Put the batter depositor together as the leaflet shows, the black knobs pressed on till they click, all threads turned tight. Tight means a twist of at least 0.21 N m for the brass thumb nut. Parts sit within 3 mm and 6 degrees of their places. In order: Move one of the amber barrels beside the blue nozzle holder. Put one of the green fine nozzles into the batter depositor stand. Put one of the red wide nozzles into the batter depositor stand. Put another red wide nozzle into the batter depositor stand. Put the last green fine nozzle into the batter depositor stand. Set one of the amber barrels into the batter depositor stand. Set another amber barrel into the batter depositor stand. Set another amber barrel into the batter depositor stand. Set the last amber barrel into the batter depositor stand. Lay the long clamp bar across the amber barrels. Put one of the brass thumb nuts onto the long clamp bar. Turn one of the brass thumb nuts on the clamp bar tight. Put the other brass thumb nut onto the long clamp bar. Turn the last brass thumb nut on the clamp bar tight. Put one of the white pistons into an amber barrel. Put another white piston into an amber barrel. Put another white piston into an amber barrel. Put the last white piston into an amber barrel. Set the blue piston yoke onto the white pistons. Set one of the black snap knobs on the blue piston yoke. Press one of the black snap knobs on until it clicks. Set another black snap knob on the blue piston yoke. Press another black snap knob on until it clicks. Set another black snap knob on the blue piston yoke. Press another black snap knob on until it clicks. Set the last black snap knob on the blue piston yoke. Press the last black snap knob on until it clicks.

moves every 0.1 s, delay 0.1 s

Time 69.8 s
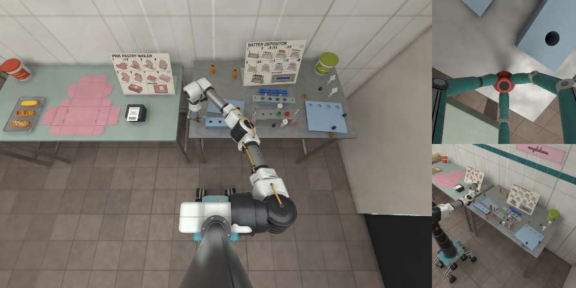C569 R466758397500600500504500400021t500484699i514509699m486508698e530682334 E500569

R518465487e529499504
R531461480e545504503
R543462476e556507501
R553467473t500511496i485490494m514492495e563509497
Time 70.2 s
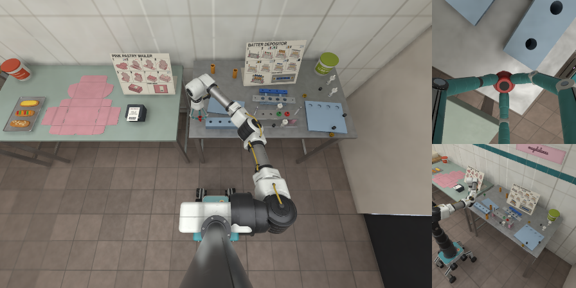C569 R473748394500600500504500400021t500484699i514509699m486508698e539682336 E500569

R559474473t500513495i483489493m516491494e565506495
R563479475t500515495i481488492m518490493e568498493
R564482478e569487492
R565482482e568481490
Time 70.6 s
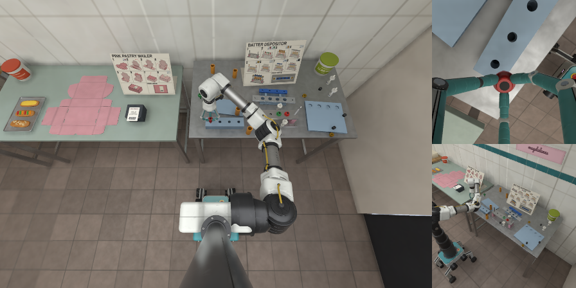C569 R492740386500600501504501400020t500485698i514508699m486508698e560684334 E500569

R566482484
R567482488e561481484
R567482493t500508498i487491495m512493496e558478482
R567482498
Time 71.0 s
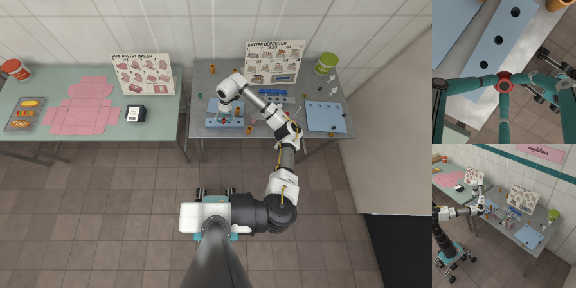C569 R513734381500600501504501400020t500485698i514508699m486509698e582679330 E500569

R567481503
R566481508t500510497i486492495m512494496
R565481513
R565481516
